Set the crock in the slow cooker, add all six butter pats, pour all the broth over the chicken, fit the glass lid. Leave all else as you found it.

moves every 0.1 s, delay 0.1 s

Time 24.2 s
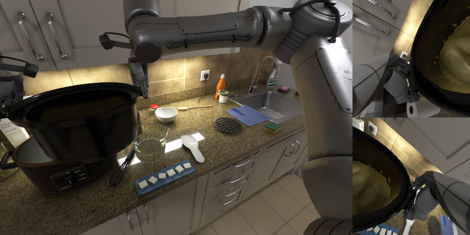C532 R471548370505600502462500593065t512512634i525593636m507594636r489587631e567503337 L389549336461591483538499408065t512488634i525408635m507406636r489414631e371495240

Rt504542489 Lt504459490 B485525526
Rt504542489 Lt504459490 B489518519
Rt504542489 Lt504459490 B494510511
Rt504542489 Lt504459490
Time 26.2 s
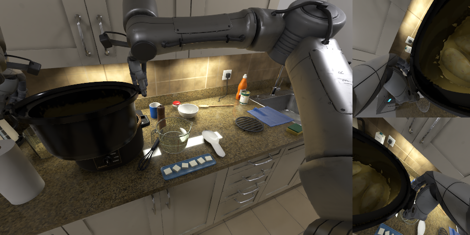C532 R467548378505600501462501593065t512512634i525593636m506594636r489587631e563506341 L385549344461590483538499408065t512488634i524408635m507406636r489414631e373497251

R491495534t504542489 L492495535t503459490e512507529
R492492531t504542489 L492493531t503459490e513507529
R492491529t504542489 L493492529t503459490e514509530
R492492529t504542489 L492493529t503459490e515511531
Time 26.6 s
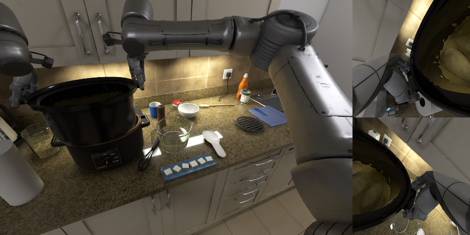C532 R463549393505600501462501593065t512512634i525594636m506594636r489587631e556509341 L381551360461590482538498408065t512488634i524408635m507406636r489414631e379500260

R492493527t504542489 L493493528t503459490e515512529
R494493523t504542489 L494494524t503459490e514511525
R496493515501501501500t504542489 L497494516t503459490e512509519
R499491507t504542489 L499492507t503459490e508507514
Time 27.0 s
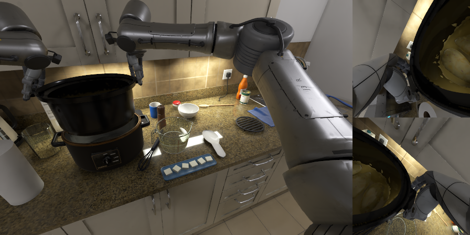C532 R459550406505600501463501593065t512512634i525594636m506594636r489587631e548512343 L377551373461590482538498408065t512488634i524408635m507406636r489414631e384503269

R501490500t504542489 L502491500t503459490e506505510
R502490496501499500500t504542489 Lt503459490e505503508
R502491495t504542489 Lt503459490
Rt504542489 Lt503459490
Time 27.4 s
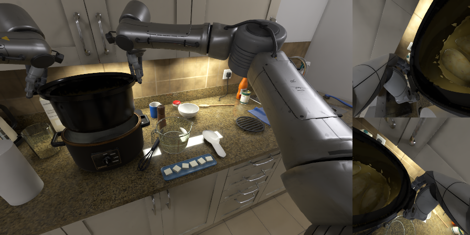C532 R458550408505600501463500593065t512512634i525594636m507594636r489587631e547512343 L376551375461590483538499407065t512488634i524408635m507406636r489414631e384504271

Rt504542489 Lt503459490
Rt504542489 Lt503459490
Rt504542489 L503491496t503459490
Rt504542489 L503490493t503459490
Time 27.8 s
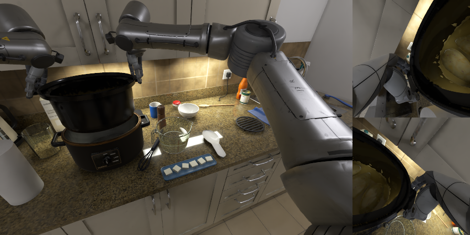C532 R458550408505600501463501593065t512512634i525594636m507594636r489587631e547512343 L376551375461590483538499408065t512488634i524408635m507406636r489414631e384504270

Rt504542489 Lt503459490
Rt504542489 Lt503459490
Rt504542489 Lt504459490
Rt504542489 Lt504459490
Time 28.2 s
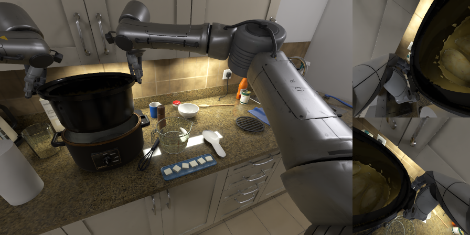C532 R458549408505600502463500593065t512512634i525593636m507594636r489587631e547512343 L376550375461590483538499408065t512488634i524408635m507406636r489414631e384503270

R503493497t504542489 Lt504459490
R503504496t504542489 L503504496t504459490
R504518494t504542489e499512505 L503519495t504459490e497513506
R503528495t504542489e500516507 L502529495t503459490e495516507
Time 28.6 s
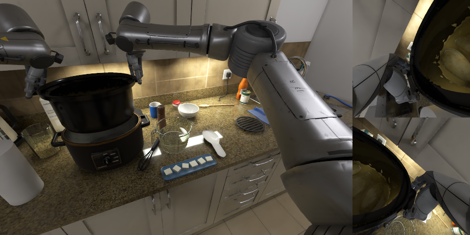C532 R458553408505600502463500593065t512512634i525594636m507594636r489587631e548515344 L376554375461590483538499408065t512488634i524408635m507406636r489414631e383506271

R502530497500501500500t504542489e499518507 L502530497t504459490e496517508
R502530497t504542489e498519507 L502531497501502500500t504459490e496518509
R503531497t504542489e498520506 L503532496t503459490e496519509
R503530496t504542489e497519506 L503531496t503459490e498520510
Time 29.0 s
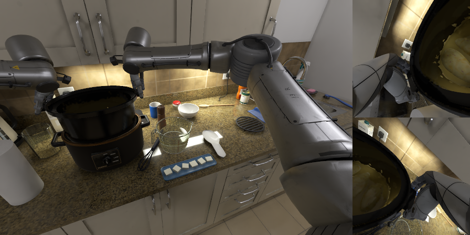C532 R458570408505600501463501593065t512512634i525593636m507594636r489587631e550522347 L376571374461590483538499407065t512488634i524408635m507406636r489414631e380512272

R503528496t504542489e496519506 L503530496t504459490e499520511
R503525497t504542489e495518505 L503526496t504459490e499519510
R503521497t504542489e494516504 L503521496t503459490e500517510
R502514497t504542489e494513503 L502515496t504459490e500515509
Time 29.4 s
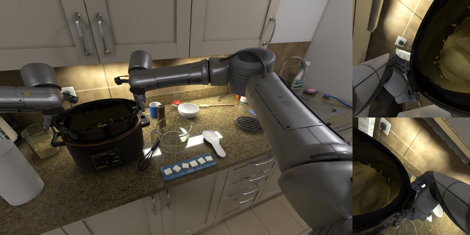C532 R458586408505600501463501593065t512512634i525593636m507594636r489587631e551529349 L376587374461590483538499407065t512488634i524408635m507406636r489414631e378519274

R502508497t504542489e494511503 L502509496t504459490e502512509
R503504497t504542489e494508502 L502505496t504459490e503510509
R503502496t504542489e493507501 L502503496t504459490e502509508
R503500497501500500500t504542489e493506501 L502501496t504459490e502507507
